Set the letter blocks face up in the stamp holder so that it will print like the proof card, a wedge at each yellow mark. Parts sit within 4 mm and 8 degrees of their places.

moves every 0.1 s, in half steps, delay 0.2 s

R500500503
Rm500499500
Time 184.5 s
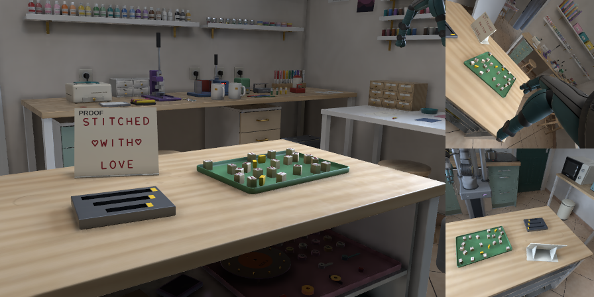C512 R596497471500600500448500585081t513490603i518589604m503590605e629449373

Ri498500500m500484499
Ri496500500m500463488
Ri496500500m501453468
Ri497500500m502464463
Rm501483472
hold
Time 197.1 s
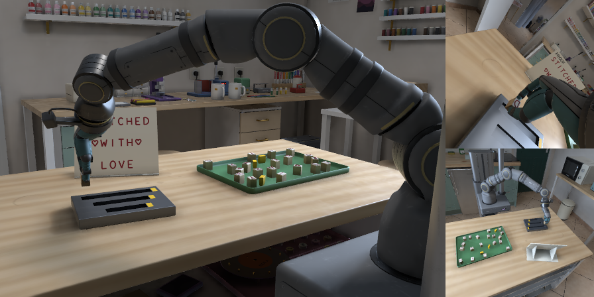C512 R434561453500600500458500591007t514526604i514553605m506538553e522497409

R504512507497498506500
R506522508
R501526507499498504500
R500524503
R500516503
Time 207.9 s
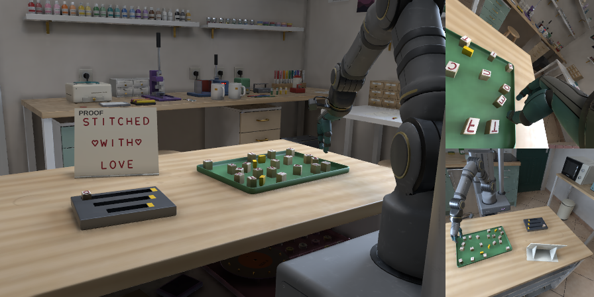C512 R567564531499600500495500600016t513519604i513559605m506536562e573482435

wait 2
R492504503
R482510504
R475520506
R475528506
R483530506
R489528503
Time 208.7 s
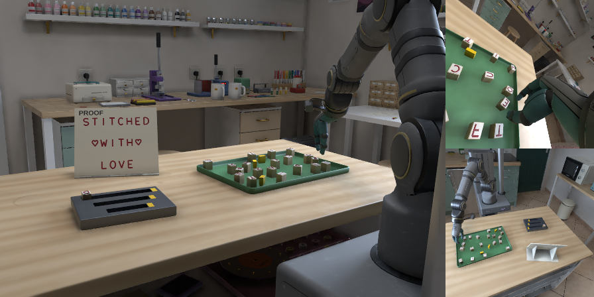C512 R564565532499600500495500600016t513519604i513559605m506536562e572483436

R499522501
R500516500
hold
hold
hold
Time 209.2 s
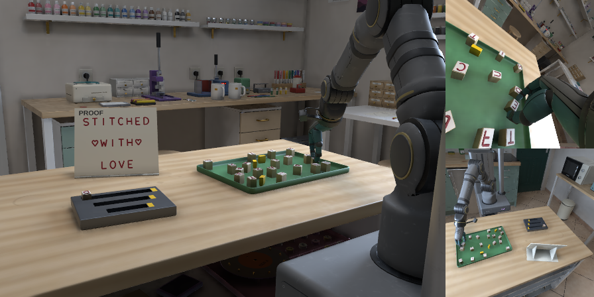C512 R562571532499600500495500600016t513519604i513559605m506536562e571485438

hold
R500500500t500504500i500497500
R500502500
Rt500504500i500497500
Rt500504500i500497500
Ri500497500
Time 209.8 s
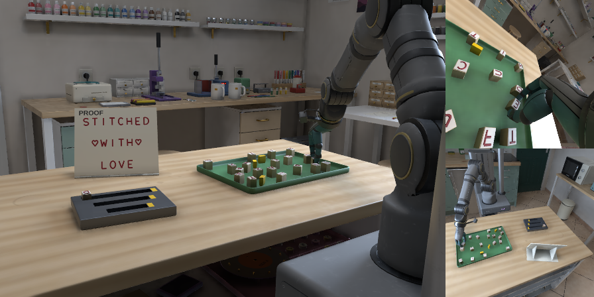C512 R562571532499600500495500600011t513523604i513557605m506536562e571485439

R499498501t500503500i500497500
R499488501t500501500i500499500
R500474500t500506498i501494498m500500499
R499450499t501511497i502489497m500500497
R492434494500498500500t501512496i502488496
R463430477500496500500t501512496m500500497
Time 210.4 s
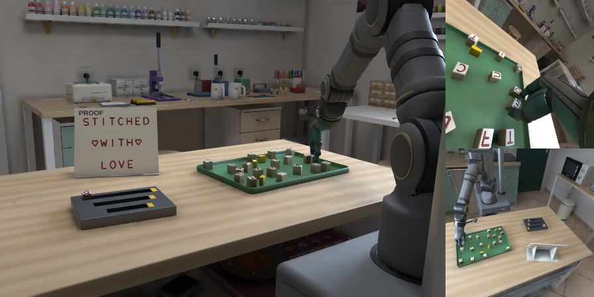C512 R562569532499600500495500600007t513525604i513554605m506536562e571485438

R428442456500492500500m500500497
R397466436500490500500
R379486423500488500500m500500497
R370500418499488499500
R366504416499488499500
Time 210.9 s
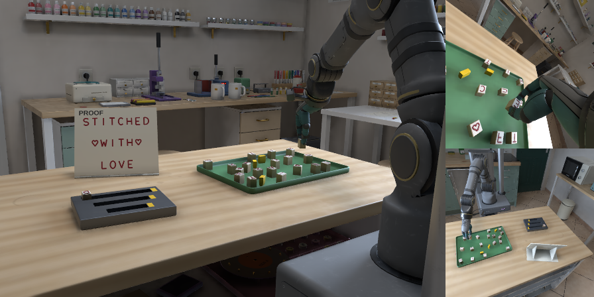C512 R549557524499600500490500600006t513526604i513554605m506536557e568479429

R366506416500488500500m500500498
R366504416499488501500
R366504416499488501500
R366504416499488501500m500501499
R367506415500488500500
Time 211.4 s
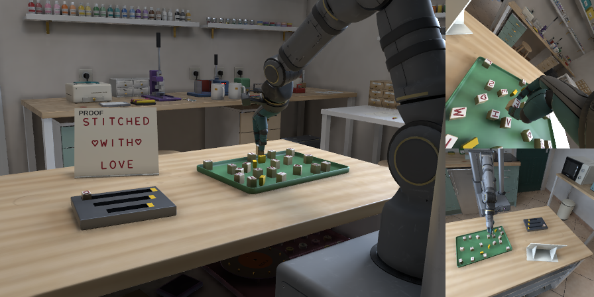C512 R520558506500600500481500598006t513526604i513554605m506536554e560476419

R367506415500488500500e466506486
R367506415500486500500
R367504418499486501500
R366504416499486501500
R366504416499488501500
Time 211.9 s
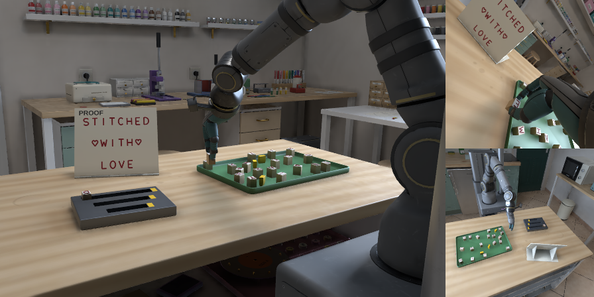C512 R491559488500600500472500596007t513526604i513554605m506537553e552477415

R366504416500488500500
R367504418500488500500
R369506416501488501500
R370506418500488503500
R390504429500490503500
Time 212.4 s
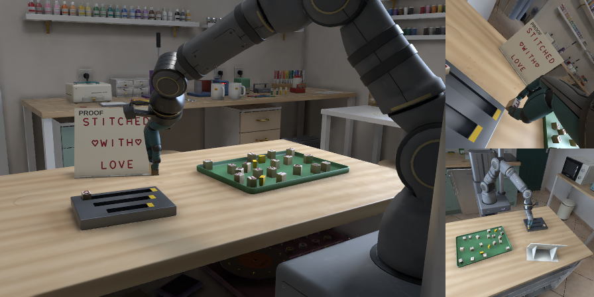C512 R461560469500600499463501593007t513526604i513554605m506537553e540482413

R412502443499492501500
R442502462500494500500
R463500477
R480500489
R489498494499498501500
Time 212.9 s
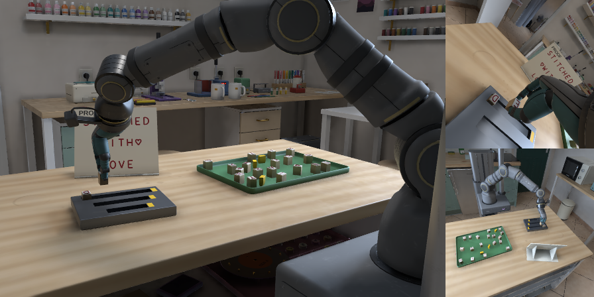C512 R441561456500600500458500591007t513526604i513554605m506537553e527492411

hold
hold
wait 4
R503498503
hold
hold
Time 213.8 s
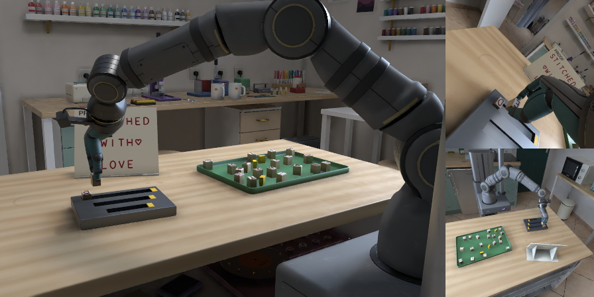C512 R439561455500600499457501590007t513526604i513554605m506537553e525494411

hold
R503500503
R501504501500502503500
R501508501499502507500
R500510500
R501512499
R500512500499500501500
R500514500
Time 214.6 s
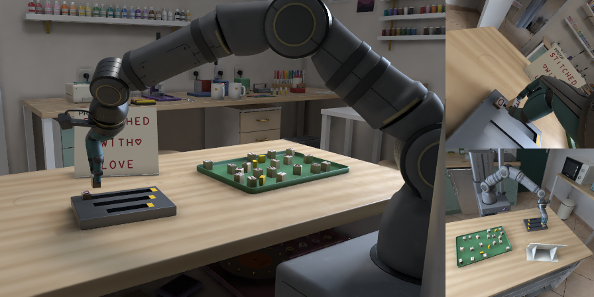C512 R439563455497600499457500590007t513526604i513554605m506537553e526493411

R500514500
R500514500
R500514500
R501512501
R501510501
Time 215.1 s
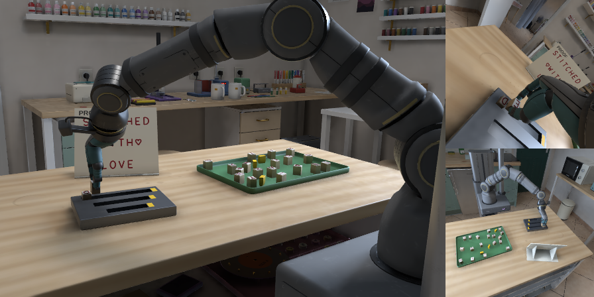C512 R438566455497600498457500590007t513526604i513554605m506537553e525494411

R501508501t502511497
R500510500
R499510501
R499510501
R500506500
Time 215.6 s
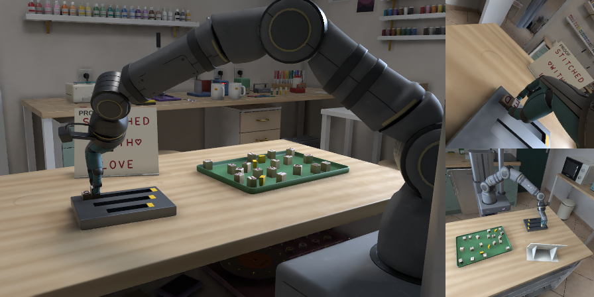C512 R438568455497600498457500590007t514526604i513554605m506537553e524495411

R500502500
hold
hold
hold
R501500501t501507498i501493498
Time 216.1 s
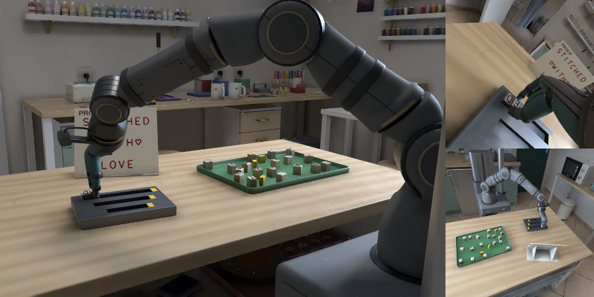C512 R438570455497600498457500590007t514526604i513554605m506537553e524496411

Rt500501500i500499500
Rt500499500i500501500
Rt500498500i500501500
R501490501t500498500i500502500
R504478501t500498500i500502500
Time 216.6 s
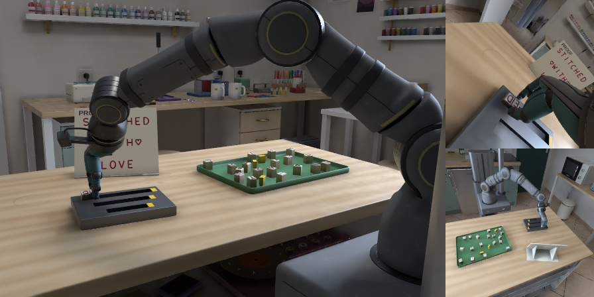C512 R438570454497600498457500590008t514525604i513555605m506537553e523496411

R508458506500504500500t500498500i500502500
R518446510500508500500t500497500m500499503
R544454524500522500500t500497500i500501500m500499506
R572472538500534500500t499497500m500499506
R595490550500544500500i499501500m500500505
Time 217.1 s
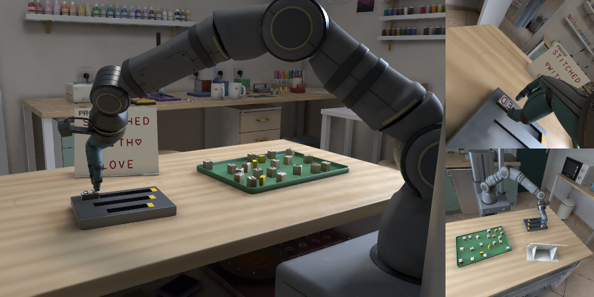C512 R439564455497600498459500591013t514522604i513558605m506537554e525494411

R607498557500550497500m499500504
R610502560500552497500
R612504561500554497500
R613504560500552497500m500501501
R613504560500552497500
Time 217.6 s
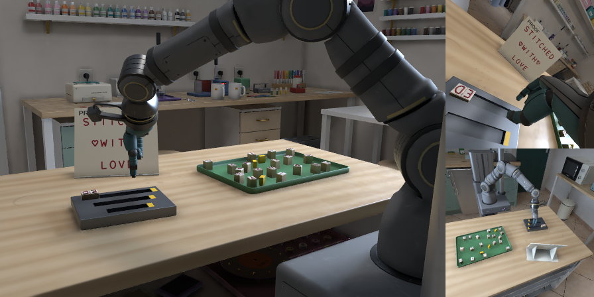C512 R458561465497600499489500599015t513520604i512559605m505536562e532487410

R613502560499552499500
R612502561499554499500
R612504561500554497500
R612504561500554497500
R612504561500552497500
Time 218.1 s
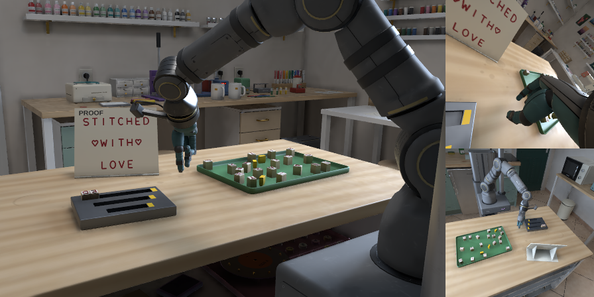C512 R482562478497600500528501596016t513519604i512559605m505537562e537483411

R612504561499552499500
R613504560499552499500
R609502558499552499500
R595502550500544497500
R575502541501536499500
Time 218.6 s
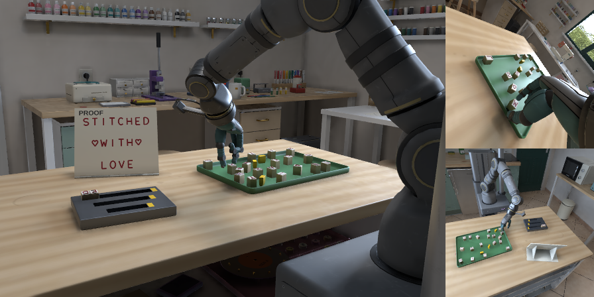C512 R506563491499600500563501577016t513519604i512559605m505537562e539483416

R551502528500524500500
R532500518500516500500
R520500511
R511500506
R506500503500502500500
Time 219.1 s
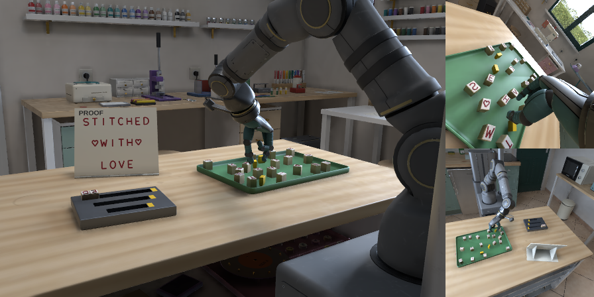C512 R521564499499600500581501559016t513519604i512559605m505537562e540485421

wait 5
R500500500
hold
hold
R497506508
R493510516500502500500
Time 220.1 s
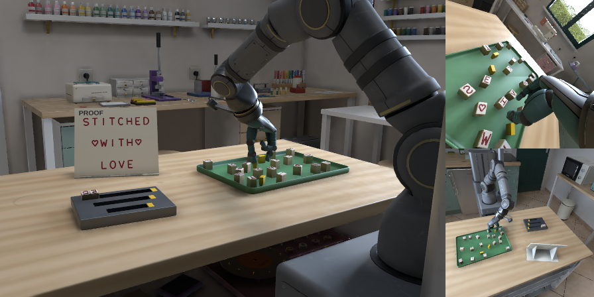C512 R523564500499600500582500557016t513519604i512559605m505537562e540485421

R493520521
R493526521500504500500
R496530516
R499528507
R500522503
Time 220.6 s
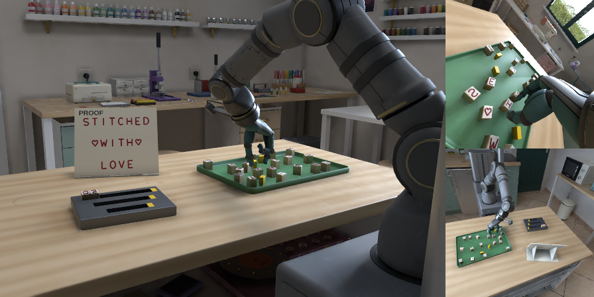C512 R521567503500600500583500556016t513519604i512559605m505537562e538488424

R501514501
hold
hold
hold
hold
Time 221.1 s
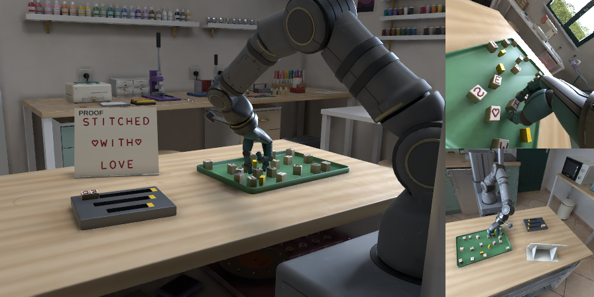C512 R521571504500600500583500555016t513519604i512559605m505537562e536490425

R501500501t500502500i500498500
R501502501t500504500i500496500
hold
Rt500504500i500496500
R500500500t500503500i500496500
R500498500t500503500i501496500
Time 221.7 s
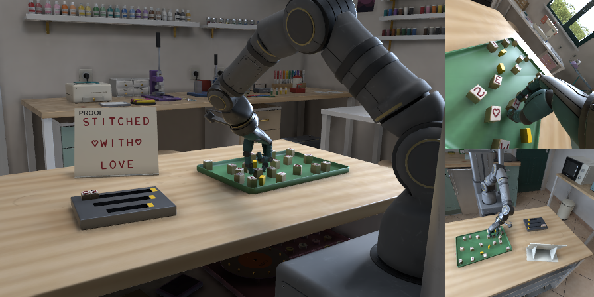C512 R521571504500600500583500555012t513522604i513556605m505537562e536490425

R500488500t500499500i500499500
R500476500t500504499i501495499m500500499
R500454500t500510497i501491497m500500497
R494436497500496500500t501513496i502488496
R473432484500484500500m500500497
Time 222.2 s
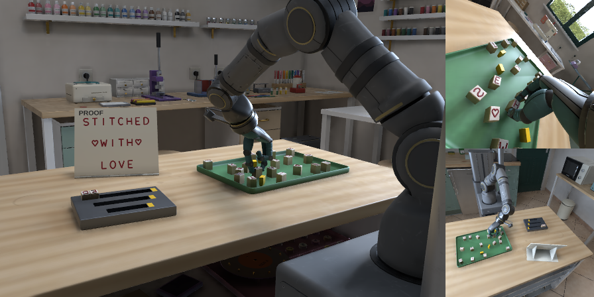C512 R521570504500600500583500555009t513524604i513554605m505537562e536490425

R448440467500472500500t502513496i502488496m500500497
R421464452500458500500
R405486442500450500500m500500497
R395500438500446500500
R395504438500446500500
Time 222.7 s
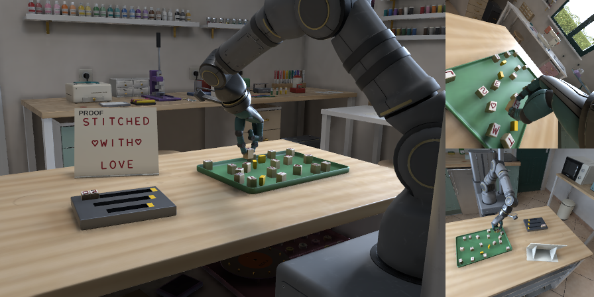C512 R513558499499600500575500566007t513525604i514553605m505537558e539485420

R394506436500444500500m500500498
R394506436499444501500
R395506438499444501500
R394506439499444501500m500501498
R394506439500444500500e486508494
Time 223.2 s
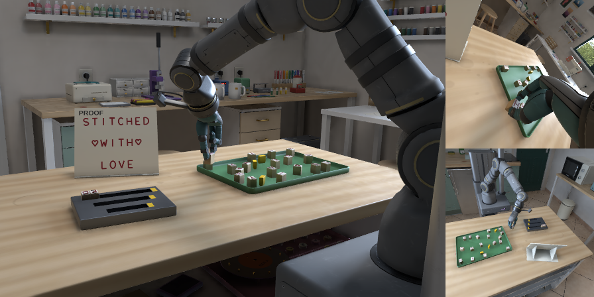C512 R490558485500600500542500591007t513525604i514553605m505537555e538483413

R395506438500446500500
R395506438500446500500
R394506436499444501500
R394506436499444501500
R397506439499446501500
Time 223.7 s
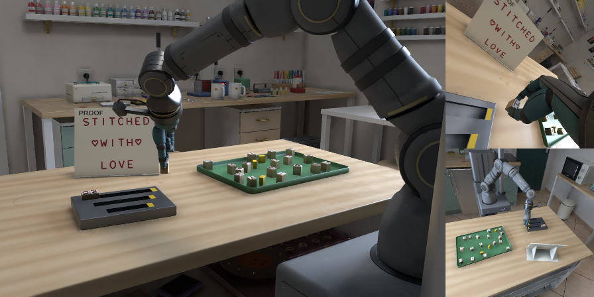C512 R467560472500600500501500600007t513525604i514553605m505538553e535485411

R412504449501454501500
R431504459501462501500
R453502473500474503500
R472500483499484501500
R486500491499492501500
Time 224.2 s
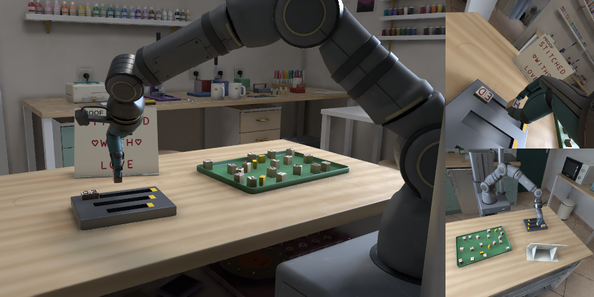C512 R446561459500600500464500593007t513525604i514553605m505538553e529490411

R492500497500494500500
hold
hold
R501498501
hold
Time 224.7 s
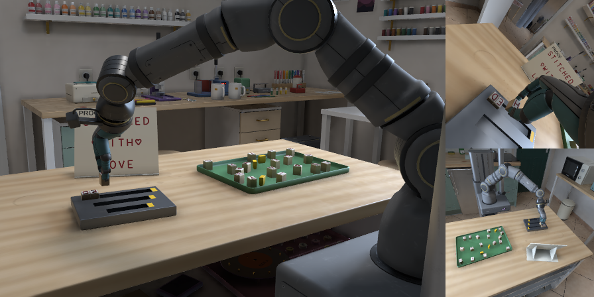C512 R442562457500600500457500590007t513525604i514553605m505538553e527491411

hold
hold
hold
R503498500
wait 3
R503500503499502501500
R501504504499502504500
R501508504496504507500t503512496
R500510503
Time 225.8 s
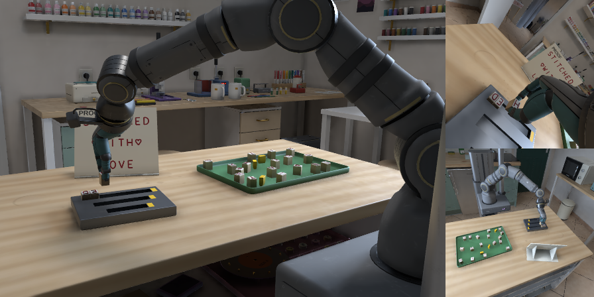C512 R442561456500600500457500590007t513525604i514553605m505538553e528491411

R499512501
R500514500
R500514500
R501512501t500512497
R500512500
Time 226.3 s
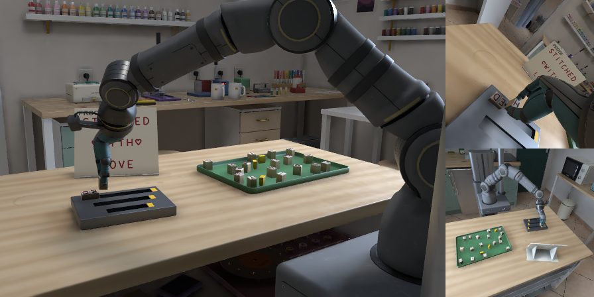C512 R442564457497600498458500591007t515526604i514553605m505538553e527492412

R500512500
R500512500
R501510501
R501510501
R500510500
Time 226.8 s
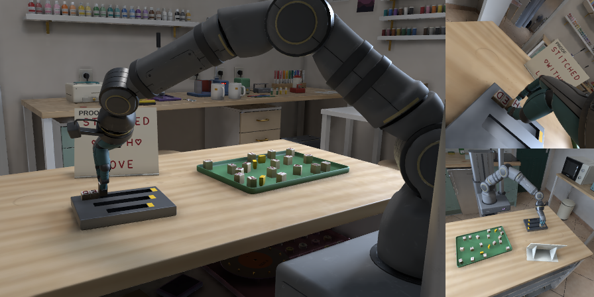C512 R441567456497600498458500591007t515525604i514553605m505538553e526492411

R500510500
R499510499
hold
R500502500
hold
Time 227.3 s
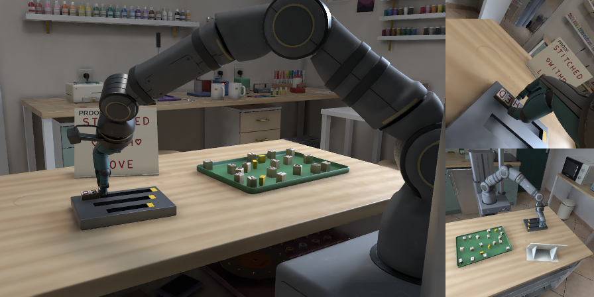C512 R441569456497600498458500591007t515526604i514553605m505538553e526493411

hold
R501500501t500506498i500494498
R501502501t501500500i500499500
Rt500499500i500501500
R501498501t500498500i501501500
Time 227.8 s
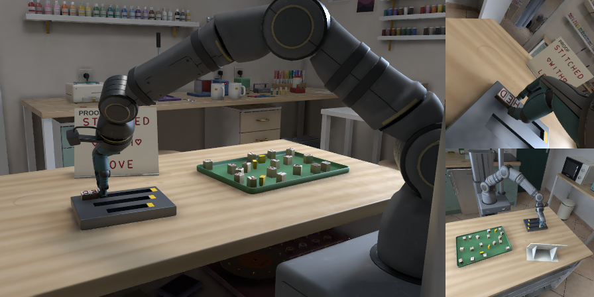C512 R441570456497600498458500591008t514525604i513553605m505538553e525494411

R501488501t500498500i500502500
R503476503t500497500i500503500
R510458507
R523444517t499497500i500502500m500499504
R549454541500498500500i500502500m500500505
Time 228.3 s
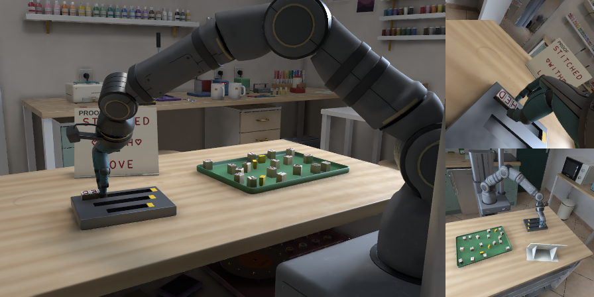C512 R441568456497600498458500591013t514522604i513557605m505538553e526493411

R579474568500494500500m500500505
R604492588500492500500t499499500m500500505
R617498598500492500500m500499504
R621502599501492499500m500499504
R623504601501492499500i499500500m500500502
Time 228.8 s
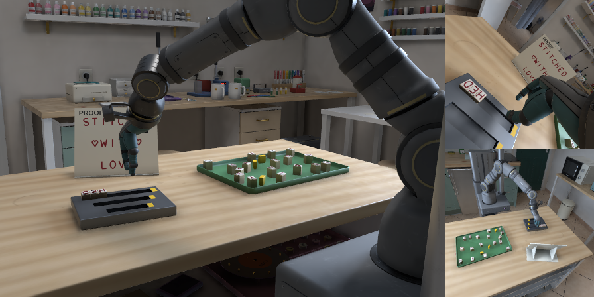C512 R455561468497600498455500589016t513520604i513559605m505537559e535486414

R624504599501492499500
R627504596500492497500
R628502595500490497500
R628502595500490497500
R630502594501490499500
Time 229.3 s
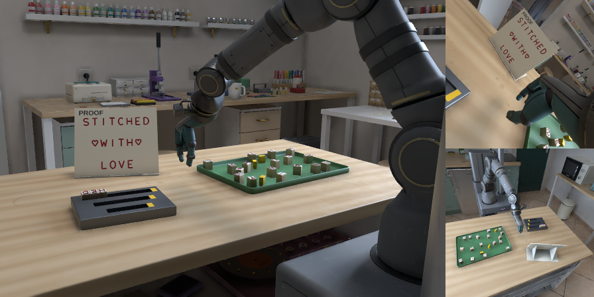C512 R482562490498600499450500586016t513519604i512559605m505537562e549480421

R631504592501492499500
R633504591501492499500
R633504591501492499500
R634504589500490500500
R631504587501490499500e585532548
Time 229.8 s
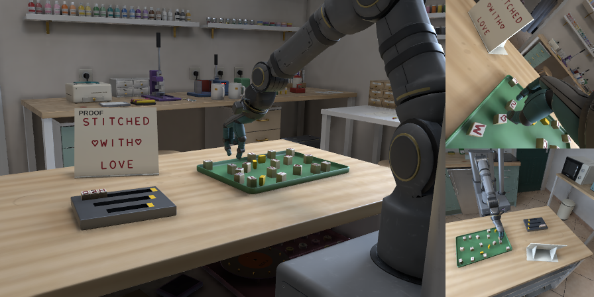C512 R510563509499600499444500583016t513519604i512559605m505537562e563480430

R616502574501492499500
R593502560501494499500
R562502540
R540502526500498500500
R521500513
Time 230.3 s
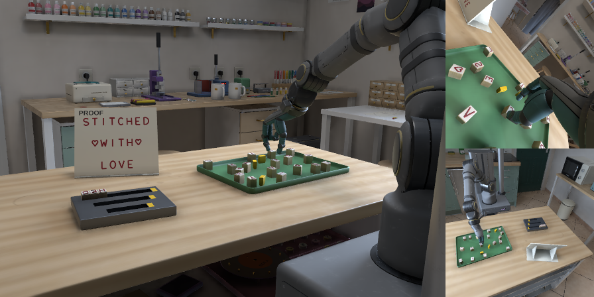C512 R534563525500600500439500579016t513519604i512559605m505537562e579486439

R513500507
R506500503
hold
hold
hold
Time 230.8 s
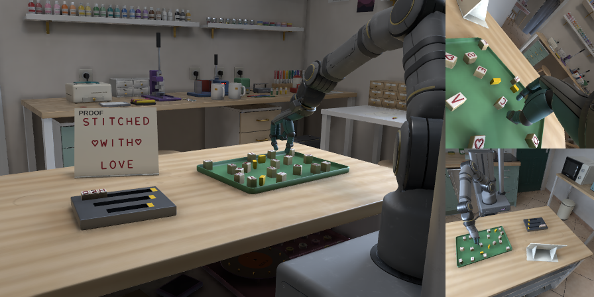C512 R538564528500600500438500579016t513519604i512559605m505537562e582488441

hold
hold
R497500500
hold
hold
R500500500
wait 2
R492504497500498500500
R484510493
R479518490
